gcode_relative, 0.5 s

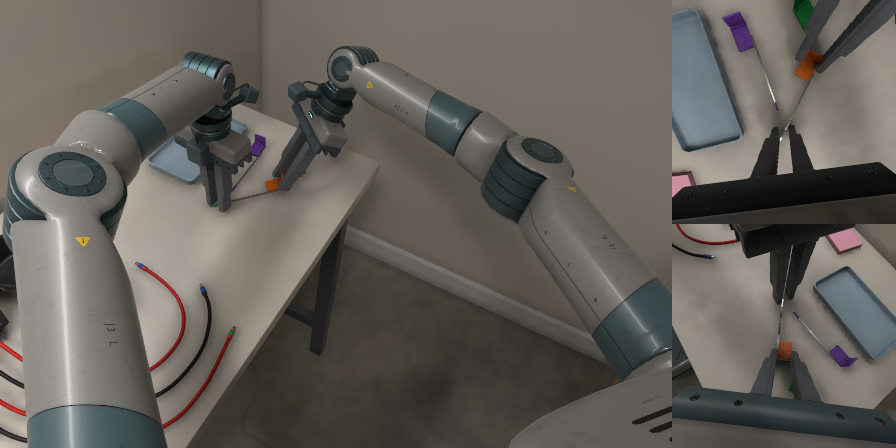R 802 -25 19, -1 45 -89, 100 6 2, 24. L 776 104 14, -2 0 -100, -78 -63 2, 17. Camera 95 177 757, 59 -27 -76, -31 -95 10

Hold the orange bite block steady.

T1 G91 G1 X-0.6 Y-0.2 Z0.0 A0.0 B0.0 C0.0 S0.0
T2 G91 G1 X7.2 Y0.0 Z0.2 A0.0 B0.1 C0.2 S0.0
